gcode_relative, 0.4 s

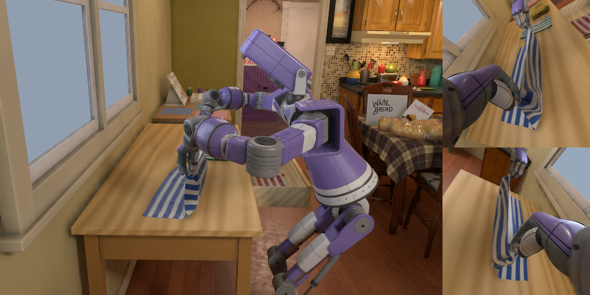R 455 -277 957, -1 0 -100, 46 89 0, 0, tips 16 42 123, 20 56 125, 4 57 125, -13 52 122. L 482 125 962, -1 0 -100, -42 91 1, 0, tips 16 -43 122, 21 -58 125, 4 -58 124, -13 -55 122. Base. Camera 387 1363 1450, -1 -95 -30, -100 0 2

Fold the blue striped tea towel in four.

T1 G91 G1 X28.9 Y-3.0 Z-20.2 A0.1 B0.0 C3.1 S0.0
T2 G91 G1 X45.5 Y-5.3 Z-19.5 A-0.1 B0.1 C-5.7 S0.0
